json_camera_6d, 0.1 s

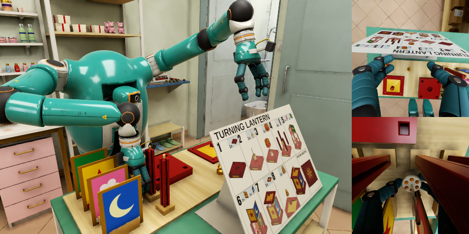R -122 220 669, 6 97 26, 69 15 -71, 32, tips 0 -25 145, 12 24 146, -12 26 146. L 230 -71 652, 19 98 7, -77 19 -62, 71, tips 0 45 146, 12 -43 147, -12 -43 147. Base. Camera 459, -1 -95 -30
{"right": {"position": [-0.122, 0.220, 0.669], "rotation": [0.723, -0.215, 0.656, 0.689, 0.148, -0.710], "gripper": 0.032, "thumb": [0.000, -0.025, 0.145], "index": [0.012, 0.024, 0.146], "middle": [-0.012, 0.026, 0.146]}, "left": {"position": [0.230, -0.071, 0.652], "rotation": [0.616, -0.064, -0.785, -0.765, 0.191, -0.615], "gripper": 0.071, "thumb": [0.000, 0.045, 0.146], "index": [0.012, -0.043, 0.147], "middle": [-0.012, -0.043, 0.147]}, "base": [0.000, 0.000, 0.000]}

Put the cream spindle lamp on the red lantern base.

{"right": {"position": [-0.122, 0.218, 0.669], "rotation": [0.723, -0.216, 0.656, 0.689, 0.148, -0.710], "gripper": 0.018, "thumb": [0.000, -0.013, 0.141], "index": [0.012, 0.016, 0.144], "middle": [-0.012, 0.016, 0.144]}, "left": {"position": [0.231, -0.072, 0.654], "rotation": [0.615, -0.064, -0.786, -0.765, 0.191, -0.615], "gripper": 0.070, "thumb": [0.000, 0.045, 0.146], "index": [0.012, -0.043, 0.147], "middle": [-0.012, -0.043, 0.147]}, "base": [0.000, 0.000, 0.000]}
